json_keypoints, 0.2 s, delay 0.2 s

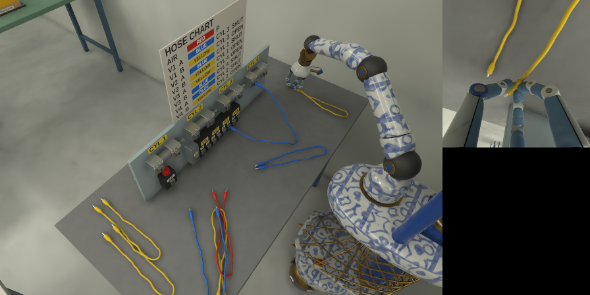R 621 -293 74, 16 0 -99, 1 100 1, 7, tips 0 -15 146, 7 7 144, -5 7 143. Base. Camera 189 832 1042, 38 -48 -79, -78 -62 0
{"arm": {"points": [601.0, -293.3, 192.5, 620.4, -306.1, 74.0, 620.7, -279.5, 74.1], "thumb": [0.0, -15.5, 146.0], "index": [7.2, 6.7, 143.6], "middle": [-4.8, 7.0, 143.2]}, "base": [0.0, 0.0, 0.000]}

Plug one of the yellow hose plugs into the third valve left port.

{"arm": {"points": [537.1, -235.0, 233.3, 558.5, -249.7, 115.2, 558.2, -218.7, 115.3], "thumb": [0.0, 7.1, 132.5], "index": [-13.3, -7.8, 126.1], "middle": [14.3, -8.8, 125.2]}, "base": [0.0, -0.1, 0.000]}
